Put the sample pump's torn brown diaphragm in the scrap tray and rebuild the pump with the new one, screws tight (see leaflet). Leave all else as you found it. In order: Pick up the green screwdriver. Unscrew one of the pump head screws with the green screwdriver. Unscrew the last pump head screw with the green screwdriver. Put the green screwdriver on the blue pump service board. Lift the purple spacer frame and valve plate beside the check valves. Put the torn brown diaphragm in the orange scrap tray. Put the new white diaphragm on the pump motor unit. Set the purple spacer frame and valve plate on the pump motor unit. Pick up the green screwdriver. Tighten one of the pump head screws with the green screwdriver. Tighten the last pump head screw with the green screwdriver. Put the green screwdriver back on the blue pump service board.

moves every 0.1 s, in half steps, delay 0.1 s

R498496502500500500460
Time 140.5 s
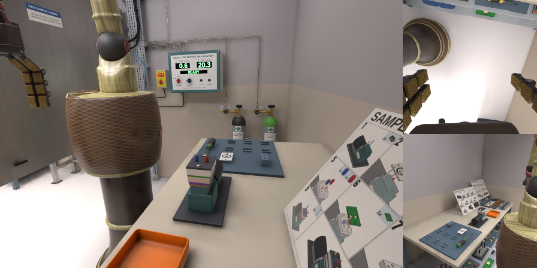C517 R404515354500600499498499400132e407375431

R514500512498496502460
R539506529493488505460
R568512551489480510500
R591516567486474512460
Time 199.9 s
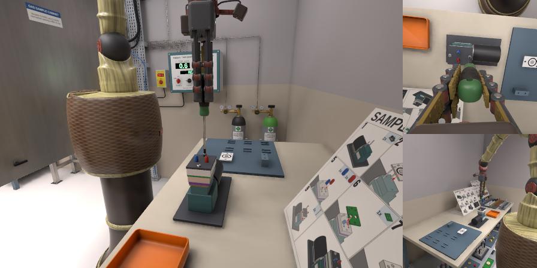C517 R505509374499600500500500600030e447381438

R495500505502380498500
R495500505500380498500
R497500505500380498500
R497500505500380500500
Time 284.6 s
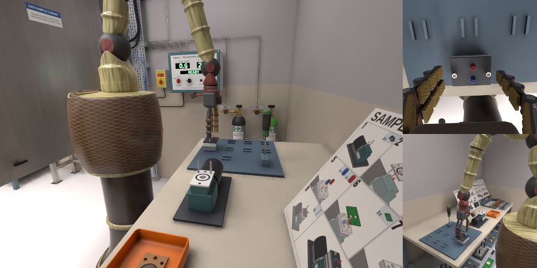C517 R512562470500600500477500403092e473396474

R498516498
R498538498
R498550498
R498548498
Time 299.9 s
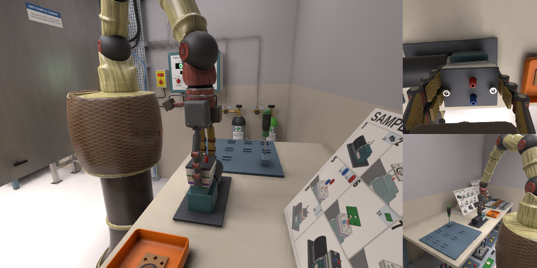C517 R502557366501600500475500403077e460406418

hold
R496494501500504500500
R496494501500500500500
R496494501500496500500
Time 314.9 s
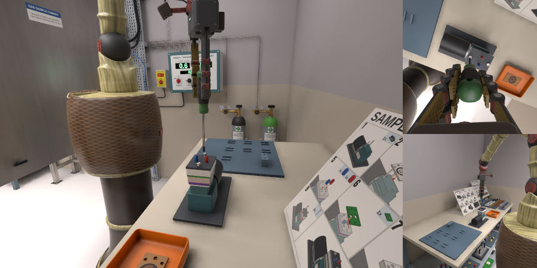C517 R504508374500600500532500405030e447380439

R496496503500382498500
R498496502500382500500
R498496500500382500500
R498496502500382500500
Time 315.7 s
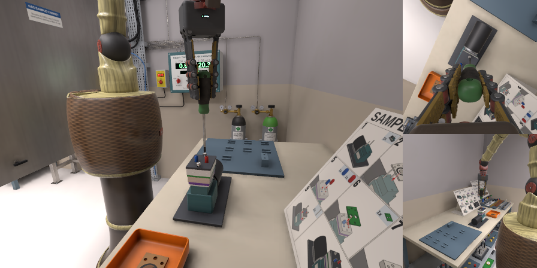C517 R504508374500600500594500534030e446380439

hold
hold
R498502502500548500500
R498502502500598500500
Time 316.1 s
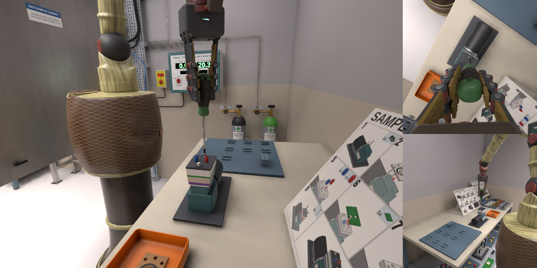C517 R504509374500600500593500536030e447380438

R497502505500618500500
R497502505498620500500
R497502505500620500500
R496502503500620500500
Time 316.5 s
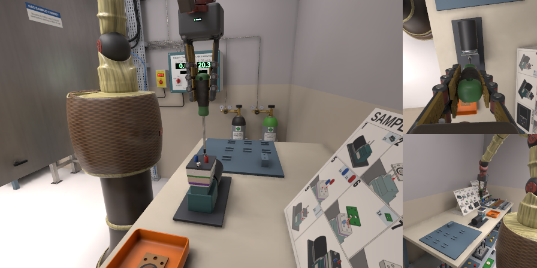C517 R504509374500600500592500460030e447380438

R496502503500620500500
R497502505500620500500
R497502505500620500500
R497502505500620500500
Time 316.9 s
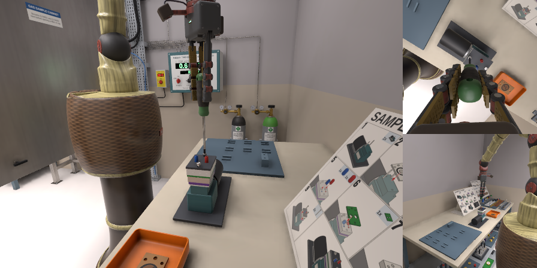C517 R504509374500600500529499404030e447380438

R499504504500620500500
R499504504500618500500
R497504505500618500500
R497504505500620500500
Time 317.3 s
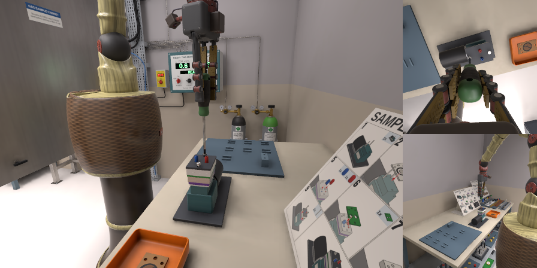C517 R504509374500600499446499416030e447380438

R497504505500620500500
R497504505500620500500
R497504505500620498500
R497504505500620498500
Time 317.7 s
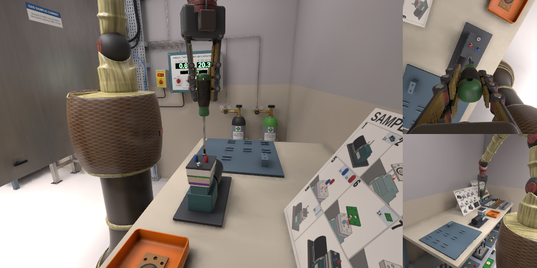C517 R504510374500600499401499487030e447380438

R499504504500620500500
R498504502500620500500
R498504502500620498500
R497502505500612498500
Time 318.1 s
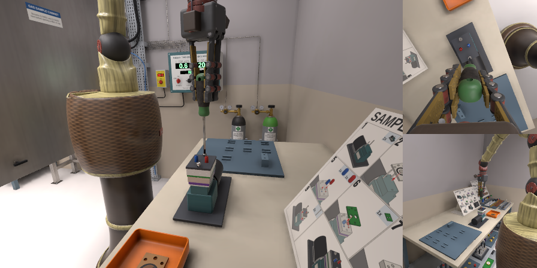C517 R504510374499600500426500567030e448380438

R497494505500572498500
R499486504500520498500
R499484504500458500500
R499488504500410500500
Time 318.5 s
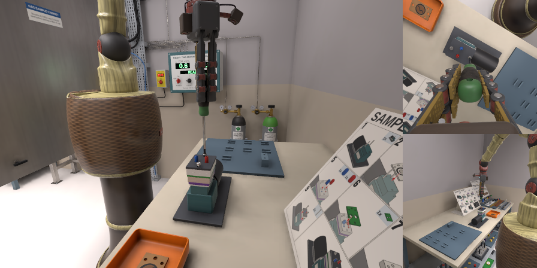C517 R504509374500600500469500595030e447380439

R496494503500388500500
R496496503502382498500
R496496503502382500500
R496496503500382500500
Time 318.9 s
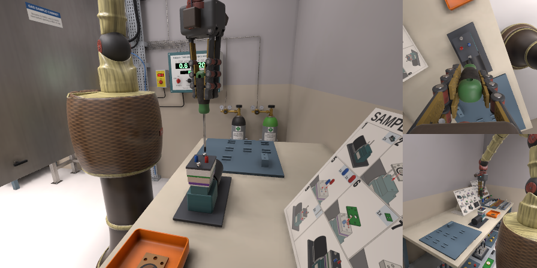C517 R504508374500600500412500548030e446379439

R498496502500382500500
R498496502500382500500
R496496503500382500500
R496496503502384500500
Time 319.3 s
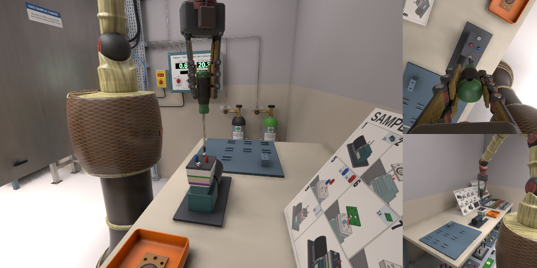C517 R504508374500600500407500464030e447380439

R496496503502384500500
R498496502500382498500
R498496502500382498500
R496496503500382500500
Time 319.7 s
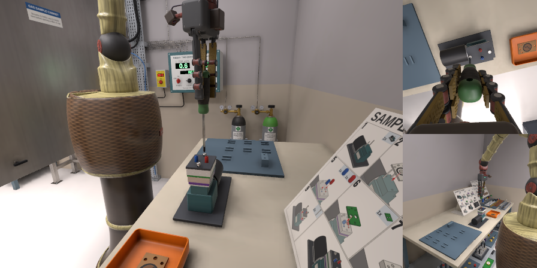C517 R504508374500600500467500406030e447379439

R496496503500382500500
R498496502500382500500
R498496502500382500500
R498496502502382498500
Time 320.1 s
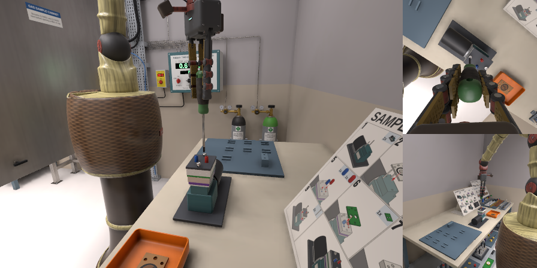C517 R504508374500600500551500414030e447379439

R496496503502382498500
R496496501500384498500
R498496500500384500500
R498498502500390500500
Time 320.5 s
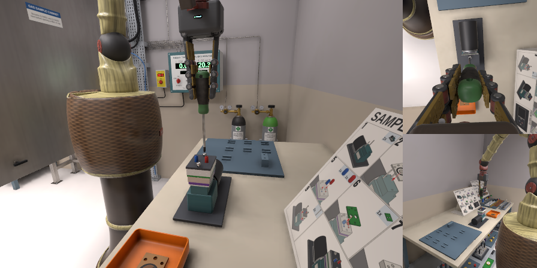C517 R504508374500600500599500483030e446379439

R498506502500430500500
R497512505500474500500
R498508502
hold
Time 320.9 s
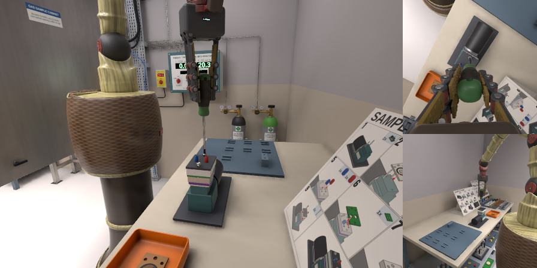C517 R504510374500600500594500535030e447380438

hold
R496502503500548498500
R497502505498596500500
R497502505498618500500
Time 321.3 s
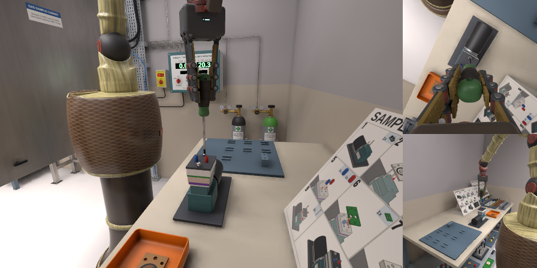C517 R504510374500600500597500524030e447380438

R497502505498620500500
R496502503500620500500
R496502503500620500500
R496502503500620500500
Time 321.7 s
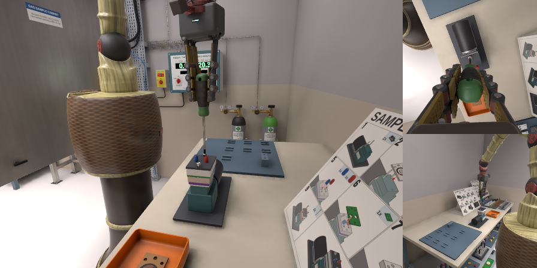C517 R504510374500600500581500442030e447380438

R497502505500620500500
R497502505500620500500
R497502505500620500500
R497502505500620500500
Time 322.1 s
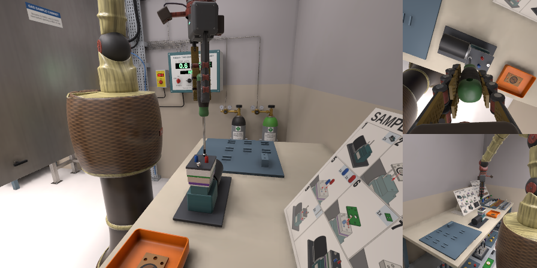C517 R504510374500600500508500400030e447380438

R497502505500620500500
R499502504500620500500
R499502504500620500500
R497502505500620500500
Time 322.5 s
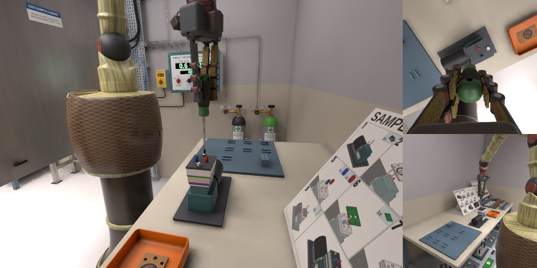C517 R504510374500600499429500429030e447380438

R497502505500620500500
R497502505500620500500
R497504505500620500500
R497504505500620498500
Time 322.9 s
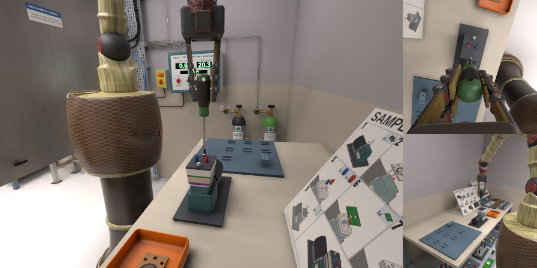C517 R504510374500600499400500509030e447380438

R497504505500620498500
R498504502500620500500
R498502502502612500500
R499494504500572498500
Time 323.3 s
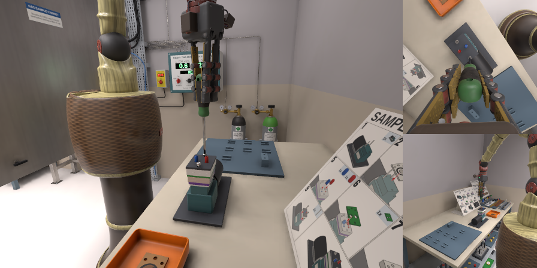C517 R504510374500600499442500582030e448380438

R497486505500520498500
R497484505500458498500
R497488505502410498500
R497496505502388500500
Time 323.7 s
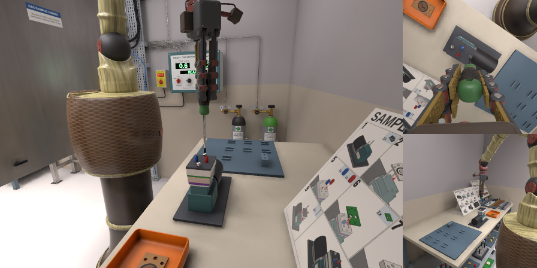C517 R504508374500600500457500590030e447380439

R498496502500384500500
R498496500500382500500
R496496503500382500500
R496496503500382500500
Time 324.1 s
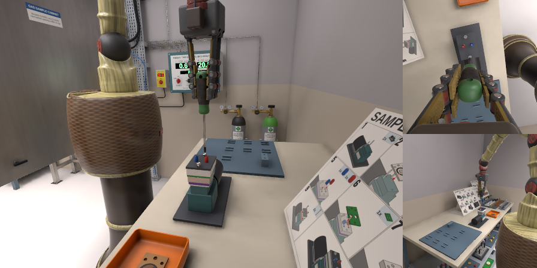C517 R504508374500600500404500528030e447380439

R496496503502382498500
R498496502502382500500
R498496502500384500500
R498496502500382500500
